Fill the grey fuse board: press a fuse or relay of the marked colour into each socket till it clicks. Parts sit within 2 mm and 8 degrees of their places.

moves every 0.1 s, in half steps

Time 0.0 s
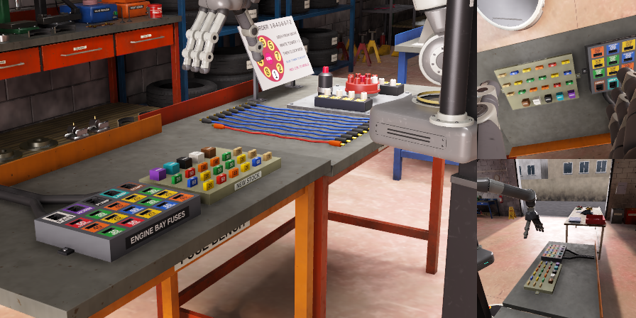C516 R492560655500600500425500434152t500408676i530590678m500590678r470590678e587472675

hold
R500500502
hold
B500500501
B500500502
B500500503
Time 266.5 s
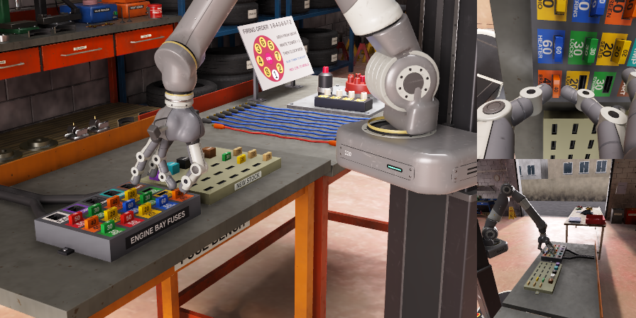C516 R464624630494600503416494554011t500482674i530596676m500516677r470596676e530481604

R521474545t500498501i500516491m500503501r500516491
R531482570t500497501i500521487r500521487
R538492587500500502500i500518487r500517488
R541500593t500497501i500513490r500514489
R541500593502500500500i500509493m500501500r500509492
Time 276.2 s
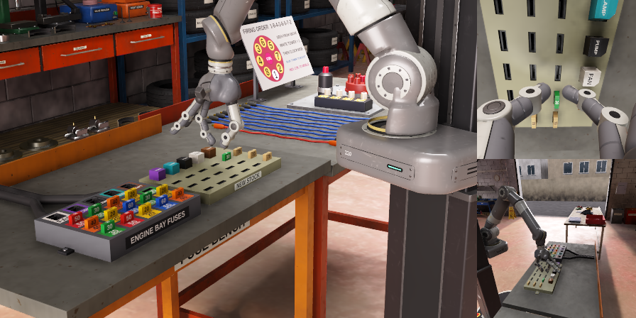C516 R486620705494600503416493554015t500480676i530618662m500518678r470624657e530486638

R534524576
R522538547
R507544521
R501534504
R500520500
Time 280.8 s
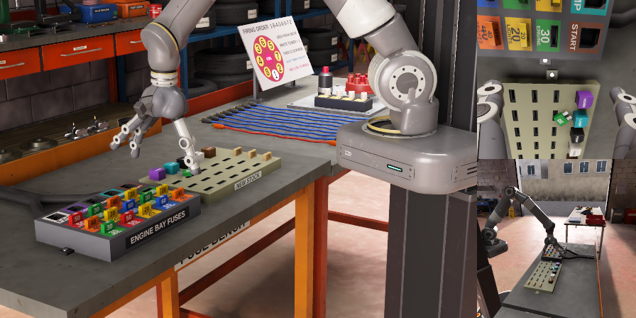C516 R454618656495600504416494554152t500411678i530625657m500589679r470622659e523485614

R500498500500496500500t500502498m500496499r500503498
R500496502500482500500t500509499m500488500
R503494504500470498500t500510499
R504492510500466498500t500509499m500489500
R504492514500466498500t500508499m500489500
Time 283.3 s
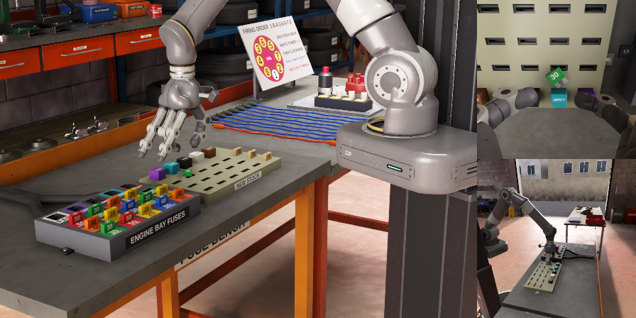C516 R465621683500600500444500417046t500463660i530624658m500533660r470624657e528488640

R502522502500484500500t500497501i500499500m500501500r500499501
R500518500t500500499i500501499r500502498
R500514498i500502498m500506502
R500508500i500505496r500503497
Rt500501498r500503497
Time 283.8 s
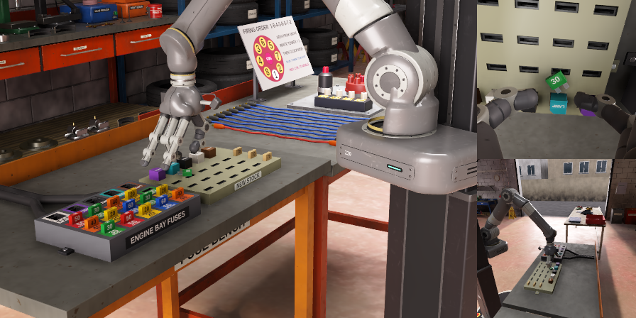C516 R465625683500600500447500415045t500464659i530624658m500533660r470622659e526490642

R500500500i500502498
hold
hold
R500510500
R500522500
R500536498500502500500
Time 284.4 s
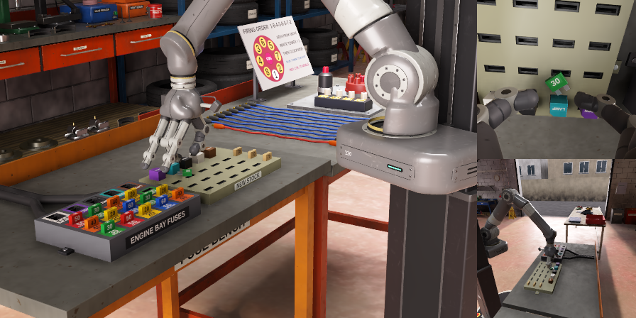C516 R465627683500600500447500415045t500465658i530624657m500533660r470622659e525491643

R500544498
R500540498500502500500
R500530498
R500516498
R502508498
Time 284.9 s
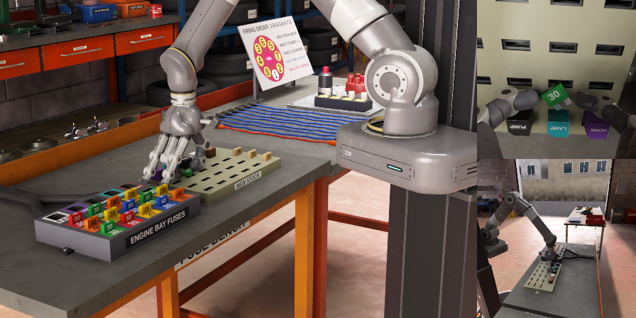C516 R465636683500600500445500416045t500465658i530624657m500533660r470622659e521495645

hold
hold
Rt500506500m500496500r500502498
Rt500507500m500495500
hold
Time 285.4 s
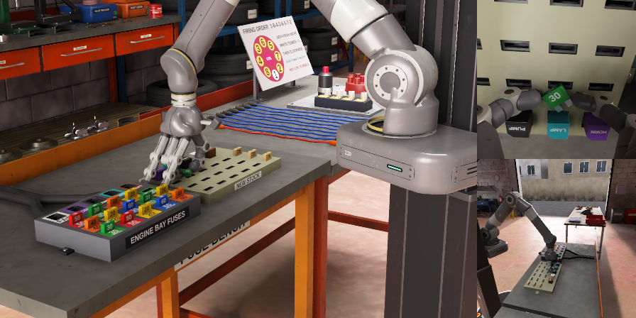C516 R465637682500600500446500416037t500469658i530624657m500529660r470621660e521495645

Rt500504500m500495500r500503497
Rt500499500m500499500
Rt500499499i500499501m500497499r500503497
Rt500501499i500494505m500495498r500499501
R500500500500502500500i500493506r500495504
Rt500504499i500493506m500495499r500492506
R500494500i500492506r500491506
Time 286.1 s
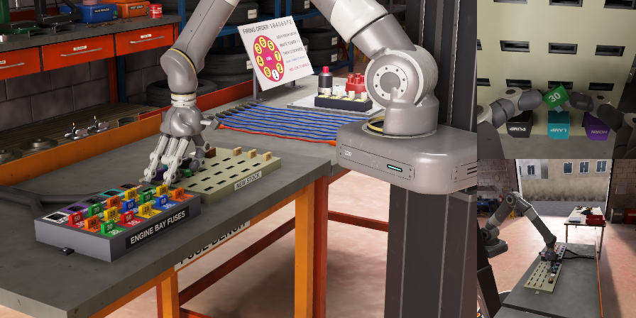C516 R465637682500600500445500417033t500470658i530618662m500526659r470616664e521495645

R500488500t500504499i500492506r500492506
R500478500i500492506m500495498r500492505
R500470500i500492505r500492505
R500466500t500504498i500492505r500496502
R500470500r500496502
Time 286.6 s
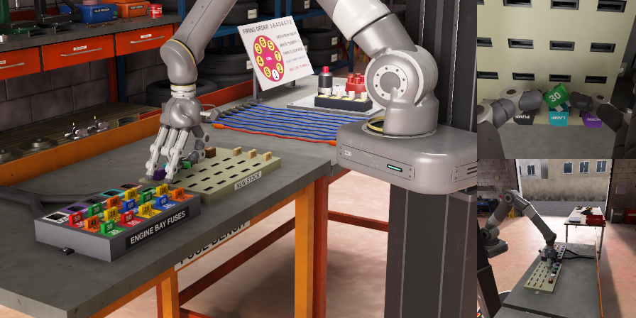C516 R465630683500600500445500417032t500471658i530606671m500526660r470604672e524492643

R500482500i500494503r500495502
hold
R500500500t500504499i500495502r500495503
Ri500495502r500494502
R500498500500498500500i500495502r500495502
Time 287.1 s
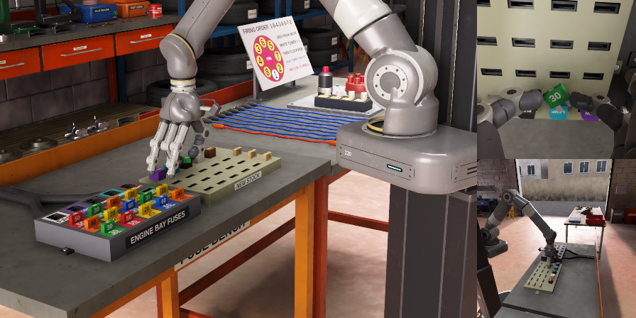C516 R465628683500600500445500417032t500471658i530599674m500527660r470598675e525491643

R500498500500486500500
R498494500500476500500
R497492505500472500500
R493490507500470500500
R487492510500470500500
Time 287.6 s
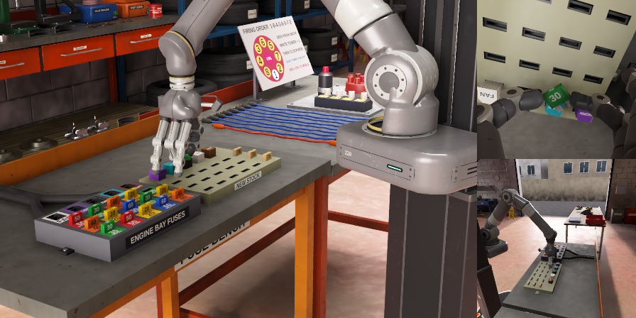C516 R464626683500600500464500407032t500471658i530596676m500527660r470595676e526491644

R482494515500472500500
R480498515500472500500
R480500515500472500500
R480504515500472500500
R482510515500470502500
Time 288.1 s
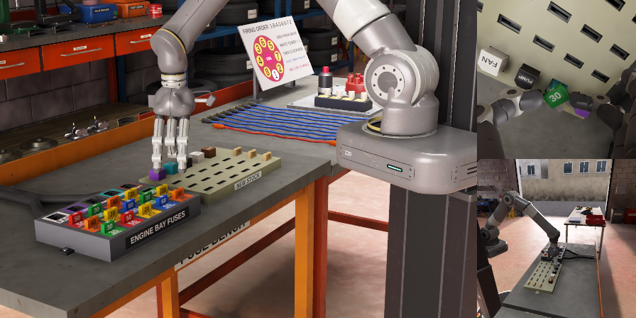C516 R459626688500600500491500400032t500471658i530596676m500527660r470595676e525494649

R485516510500470502500
R491518506502472500500
R495516505502472500500
R498512502500470502500
R500508500500470502500
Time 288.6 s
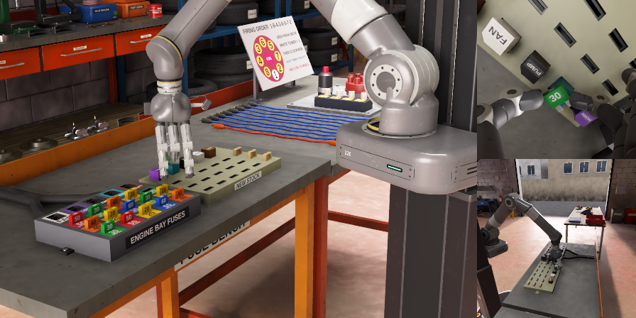C516 R456630689500600500521500402032t500471658i530596676m500527660r470595676e524498653

R500504500500474500500
R500500500500484500500
R500500500
hold
hold
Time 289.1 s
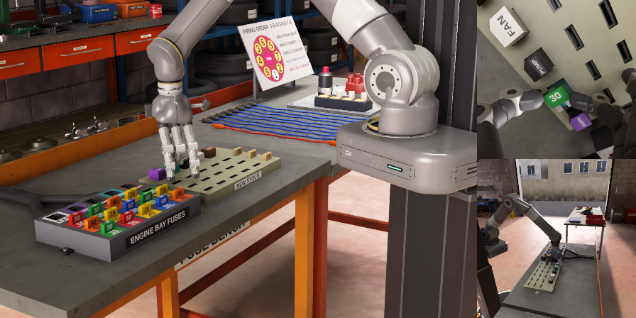C516 R456631689500600500533500406032t500471658i530596676m500527660r470595676e524498654

Rt500502499m500497499
Rt500499500m500499500
Rt500498500m500501500
Rt500497500m500503500
Rt500496500m500504500
Rt500494500i500508496m500506500r500509496
Ri500516491r500519490
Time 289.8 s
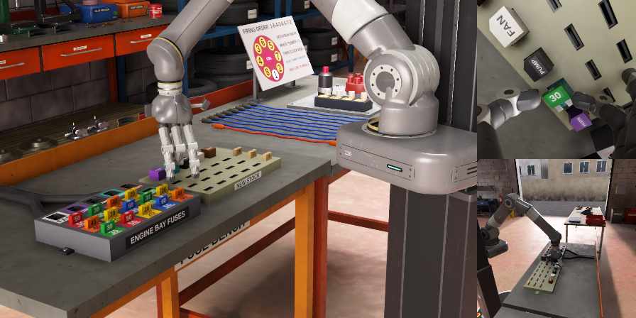C516 R456631689500600500533500406040t500467658i530597675m500531660r470596676e524498654

Ri500517490r500520489
Ri500516490r500516489
Ri500513491r500512491
Ri500511492r500510492
Ri500508494
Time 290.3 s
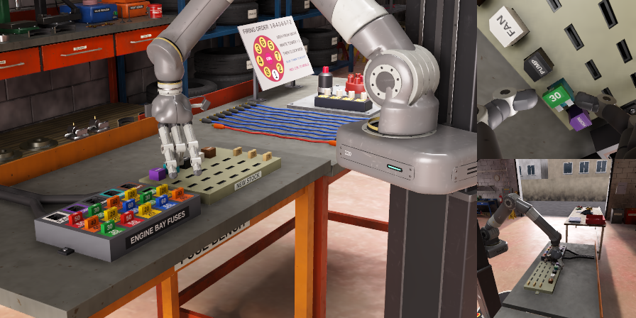C516 R456631689500600500533500406047t500464658i530620661m500534660r470621660e524498654

Rr500503497
hold
R500492500i500501499r500502498
R500482500
R502468500r500505496
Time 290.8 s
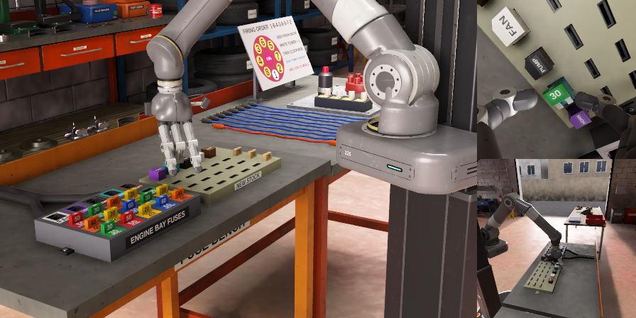C516 R456629690499600500533500406047t500464658i530623659m500534660r470622659e525497654

R502456500i500502498
R500454500r500502498
R500464500
R500478500
Ri500503497
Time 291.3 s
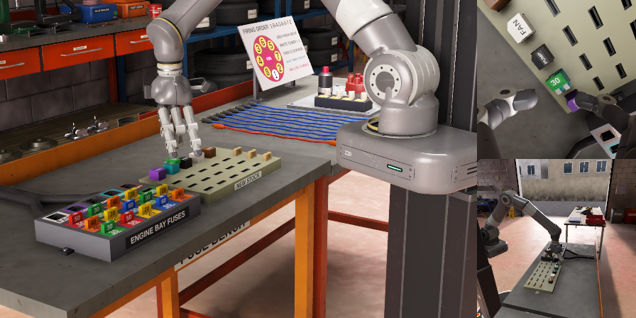C516 R456619690499600500533501406047t500464658i530623659m500534660r470625657e528493651

hold
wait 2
Rm500501500
Rt500494507m500507506
Rt500477517m500524516
Rt500459520m500544519
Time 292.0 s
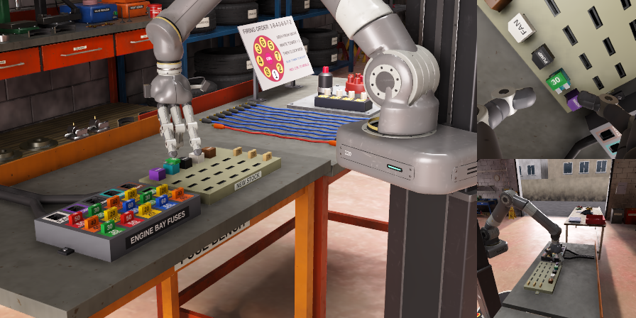C516 R456619690499600500533500406061t500458664i530622659m500542667r470625657e528493651

Rt500452512m500548511
Rt500467504m500533503
Rt500479498m500516499
Rt500491498
Rm500501500
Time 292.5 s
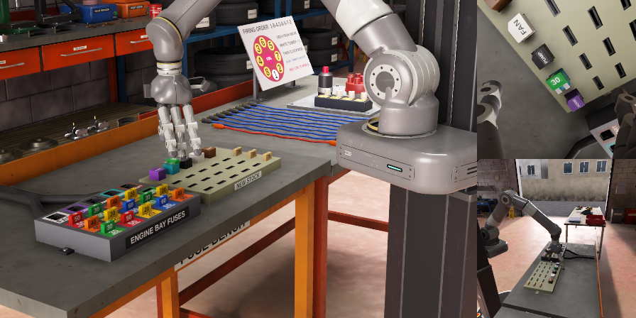C516 R456619690500600500533500406152t500409676i530622659m500591678r470625657e528493651

R500500500500502498500t500503499i500502498m500495500
R500500500500516498500t500511500m500487500
R500500500501530496500t500511500
R500498500501536496500t500511499m500490499
R498500500501538496500t500508499m500490499
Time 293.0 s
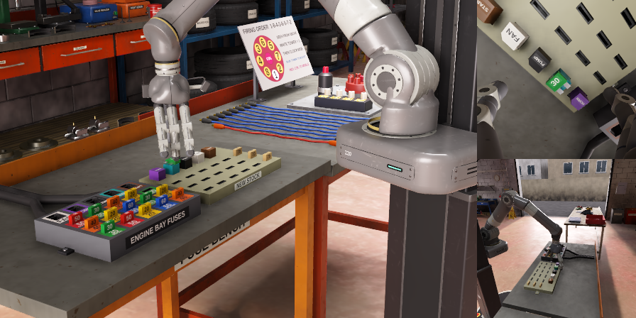C516 R456619690502600500514500401135t500419676i530621660m500578678r470625657e526494650

R500500502501538496500t500507500m500489500
R500500500499536494500t500506500m500488500
R500498500499536494500t500506500m500488500
R501500504499538496500t500507500m500488500
R500500502499536496500t500508500m500488500
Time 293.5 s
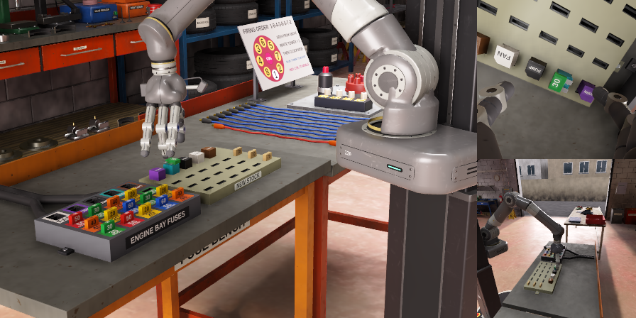C516 R456619690507600498477500403108t500429676i530621660m500561678r470625657e522496648

R500500502499536494500t500508500m500488500
R500500500497536496500t500509500m500488500
R500500502497536496500t500509500m500488500
R500500502497536496500t500509500m500488500
R500500502497536496500t500510500m500488500
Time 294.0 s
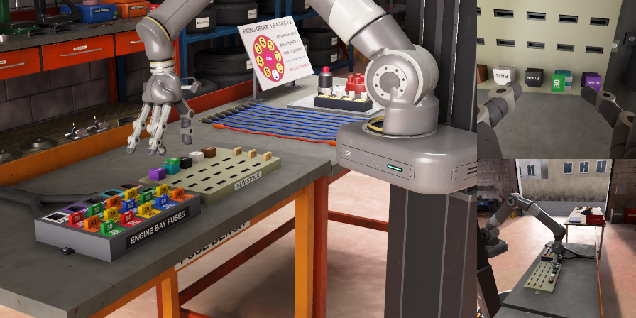C516 R457619690510599493444500417080t500440676i530621660m500543678r470625657e519498647

R500500502497538496500t500510500m500488500
R500500502497538496500t500509500m500495500
R502500502495536497500t500511500m500495500
R502500502495536497500t500512500m500497500
R503500504495536497500t500512500
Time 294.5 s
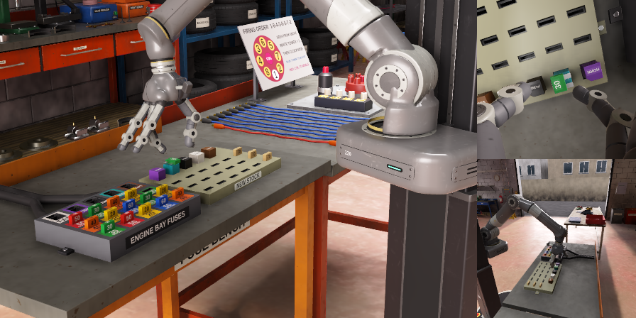C516 R457619691509599487418500442055t500454676i530621660m500533678r470625657e518500648

R500500502495536497500t500512500m500498500
R500500502496536499500t500504499m500493499r500499501
R502500502496536499500t500515496i500500499m500476492r500495504
R502500502496538499500t500504499i500503497m500496499r500499500
R500500502496538499500t500516496i500501499m500484494r500496503
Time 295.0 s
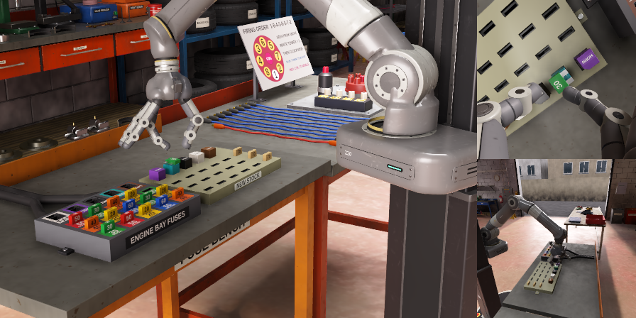C516 R457619691505598480403500475024t500469674i530619662m500516674r470622659e517501649

R502500502496536499500t500499501i500505496m500514504r500503497
R502500502496536501500r500503498
R502498502496536501500t500494502
R503498504494536501500i500504496
R502500502494536501500
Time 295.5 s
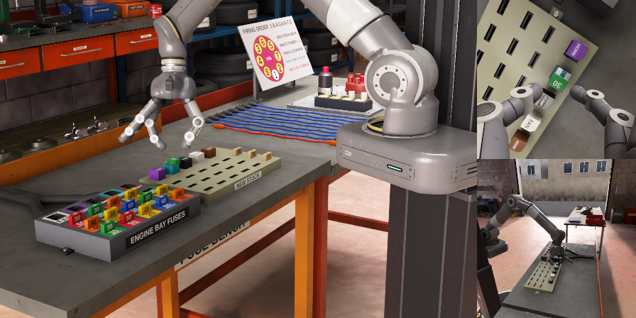C516 R457619692498597475401500511038t500468675i530622659m500530678r470625656e519500650

R502500502496538501500
R502500502496538503500i500504496
R502500500496536503500i500503497
R502500500494536503500
R502500500496534503500
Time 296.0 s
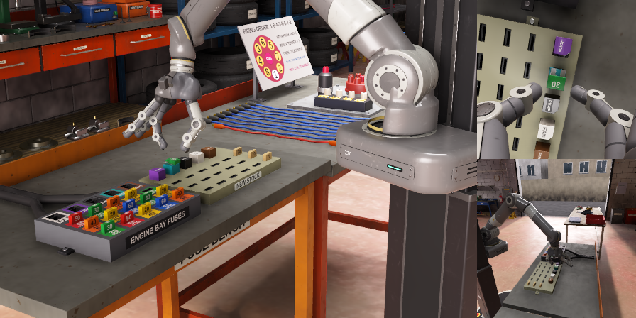C516 R457619692486595473411500546039t500468676i530621661m500530678r470625657e521498649

R502508502498520502500
R500516500498506500500i500503497
R500522500
R500520498
Ri500503497
